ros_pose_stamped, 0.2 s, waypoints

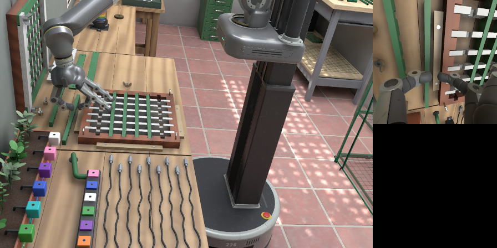R 678 217 827, -19 1 -98, -98 3 19, 10, tips 0 -18 158, 30 124 157, 0 16 161, -30 122 160. Base. Camera 512 1468 1600, -16 -83 -54, -99 10 13
pose: {position: {x: 0.6776, y: 0.2172, z: 0.8271}, orientation: {x: 0.693, y: -0.714, z: -0.070, w: 0.067}}
gripper: {position: 0.0104}
thumb: {thumb_x: 0.0000, thumb_y: -0.0182, thumb_z: 0.1580}
index: {index_x: 0.0303, index_y: 0.1240, index_z: 0.1574}
middle: {middle_x: 0.0000, middle_y: 0.0156, middle_z: 0.1606}
ring: {ring_x: -0.0303, ring_y: 0.1218, ring_z: 0.1596}
base: {forward: 0.0000, left: 0.0000, turn_left: 0.000}

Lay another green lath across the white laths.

pose: {position: {x: 0.6925, y: 0.2198, z: 0.8219}, orientation: {x: 0.691, y: -0.716, z: -0.068, w: 0.067}}
gripper: {position: 0.0107}
thumb: {thumb_x: 0.0000, thumb_y: -0.0184, thumb_z: 0.1581}
index: {index_x: 0.0303, index_y: 0.1243, index_z: 0.1571}
middle: {middle_x: 0.0000, middle_y: 0.0157, middle_z: 0.1605}
ring: {ring_x: -0.0303, ring_y: 0.1243, ring_z: 0.1570}
